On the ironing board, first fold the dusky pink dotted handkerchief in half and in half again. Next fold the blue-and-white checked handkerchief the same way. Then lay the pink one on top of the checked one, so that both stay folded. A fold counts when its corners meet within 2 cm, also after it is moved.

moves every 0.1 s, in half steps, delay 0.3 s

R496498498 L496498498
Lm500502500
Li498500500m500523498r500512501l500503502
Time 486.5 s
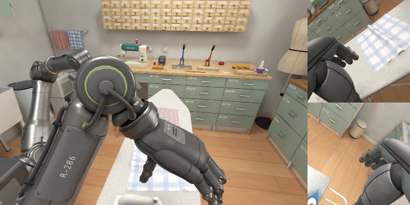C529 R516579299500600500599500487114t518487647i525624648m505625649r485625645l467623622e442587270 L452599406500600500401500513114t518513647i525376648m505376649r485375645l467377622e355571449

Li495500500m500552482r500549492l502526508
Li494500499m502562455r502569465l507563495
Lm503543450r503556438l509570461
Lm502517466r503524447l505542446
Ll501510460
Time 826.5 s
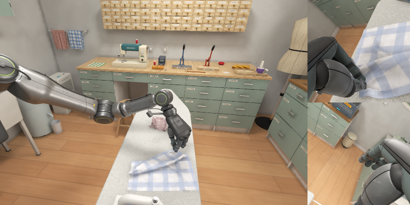C529 R516479299500600500599500487114t518487647i525624648m505625649r485625645l467623622e443488270 L530641385500600501435499576000t518450648i521438650m508448578r489451570l475452564e438614420

Lt501497499i500503499m500501503r500500502l501500502
Lt500498499i500503499m500501505r500501504l501501503
Lm500501505r500501505l501501504
Lt501496498m500500504
Li501504499
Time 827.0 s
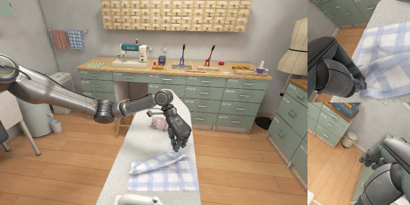C529 R516479299500600500599500487114t518487647i525624648m505625649r485625645l467623622e443488270 L530640385500600501435499576000t517451649i520437650m508447578r488450570l474451563e438613420

Lt501495498i501505498m499500500
L496496498500498500500i501504499m500500499r500500499
L496498498500490500500t500503500i499496501m500500501r500500501
L496500500500480500500t500516500i498480502m500500503r500500502l500500502
L496500500500472500500t501519500i498478500m500500505r500501504
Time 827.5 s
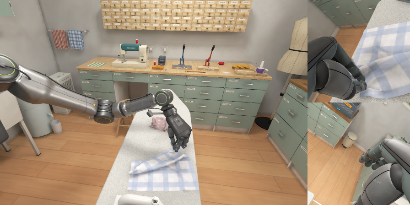C529 R516479299500600500599500487114t518487647i525624648m505625649r485625645l467623622e443488270 L530640385500600501435499576000t517452648i520438650m507448584r488451575l475452567e438613420

L496500500500470500500t500519500i499484499r500500502l500500502
L496500500498468499500i499488498r500500502
L496502500498468499500t500505500i500496499r500500501l500501501
L496502500499468497500t500501500
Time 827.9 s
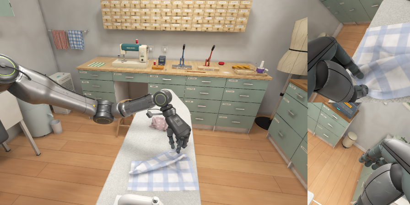C529 R516479299500600500599500487114t518487647i525624648m505625649r485625645l467623622e443488270 L530641385500600501429499571011t518464648i518422653m507448587r488452577l474453569e436615421

L496500500501468498500i500501499l501501501
L494500499501468498500
L494500499500468500500
L495500502500468500500
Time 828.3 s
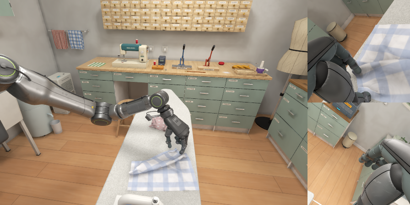C529 R516479299500600500599500487114t518487647i525624648m505625649r485625645l467623622e443488270 L529641385500600500418500557026t518475648i518414650m507448589r488452579l474453570e434617421

L495502502500468500500
L496502500500468500500
L496502500500468500500t500499500
L496502498500472500500
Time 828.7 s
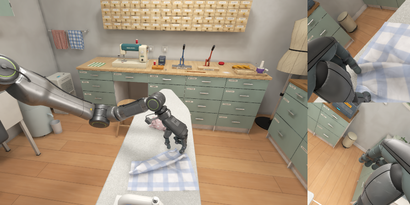C529 R516479299500600500599500487114t518487647i525624648m505625649r485625645l467623622e443488270 L529642385500600499409500543026t518475648i518414650m507448589r488452579l475454571e431620420

L496502500501476498500
L496504500
L496504500
L498506499
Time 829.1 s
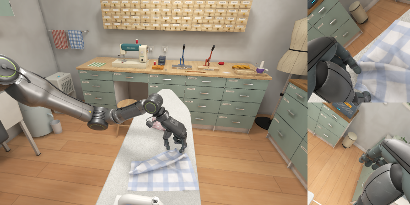C529 R516479299500600500599500487114t518487647i525624648m505625649r485625645l467623622e443488270 L529642386500600499404500526025t518474648i518414650m507448589r488452579l475454571e430623417

L498506499
L498508499
L496508498
L496508498
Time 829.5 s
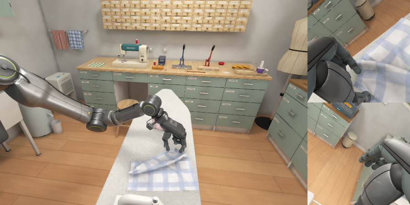C529 R516479299500600500599500487114t518487647i525624648m505625649r485625645l467623622e442488270 L528643386501600499402501520025t518474648i518414650m507448589r488452579l475454571e429624416

L497506497
L498506499
L498506499
Li499501500
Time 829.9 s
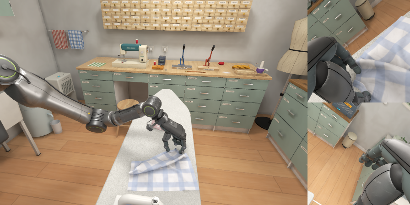C529 R516479299500600500599500487114t518487647i525624648m505625649r485625645l467623622e442488270 L528645386501600499402501520025t518474648i518414650m507448589r488452579l475454571e428625416

hold
Li500501500
hold
hold
